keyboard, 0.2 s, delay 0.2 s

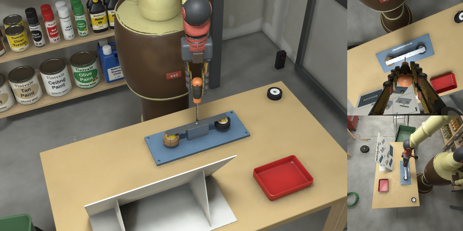R 40 914 1070, 0 100 -1, 100 0 5, 30. Base. Camera 1166, -3 70 72, 100 4 0

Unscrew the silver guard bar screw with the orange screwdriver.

> a2 w2 e24 x9
